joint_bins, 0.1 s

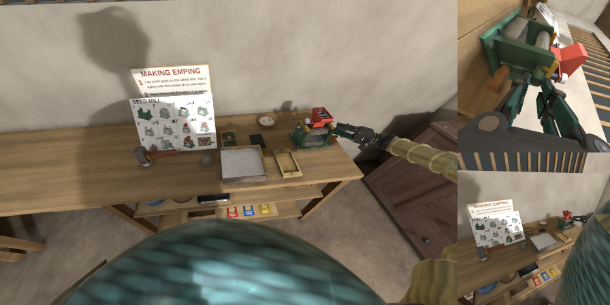R joints 85 58 60 57 25 -77 -30, 865 -514 95, 34 94 0, 1 0 100, 23. Torso joints 631. Camera 127 -9 676, 63 11 -77, 15 -99 -1

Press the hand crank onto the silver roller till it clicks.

128 128 128 127 129 128 128 0 128
